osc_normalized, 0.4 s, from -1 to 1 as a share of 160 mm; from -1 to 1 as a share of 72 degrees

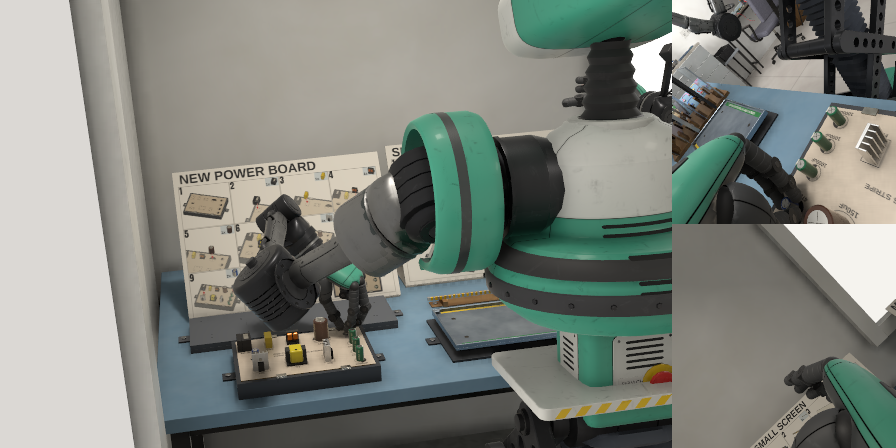R 529 -167 1207, 56 82 -5, 82 -56 11, 96, tips 15 -12 123, 21 106 124, 4 106 125, -13 107 122, -28 104 102. L 462 276 849, 1 -7 -100, 49 87 -6, 2, tips 16 -37 124, 24 -52 125, 6 -55 126, -10 -42 56, -22 -42 51. Base. Camera -989 482 1505, 94 -13 -31, -16 -99 -6

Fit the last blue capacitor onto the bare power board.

[0.000, 0.000, 0.000, 0.000, 0.000, 0.000, -1.00, 0.000, 0.000, 0.000, 0.000, 0.000, 0.000, 0.000, 0.000, 0.000, 0.000, 0.000, 0.000, 0.000, 0.000, 0.000, 0.004, -0.002, -0.019, 0.000, 0.000, 0.000, 1.00, -0.003, 0.050, 0.013, 0.005, -0.025, 0.007, 0.001, -0.026, 0.013, 0.000, 0.000, 0.000, 0.000, 0.000, 0.000, 0.000, 0.000, 0.000]
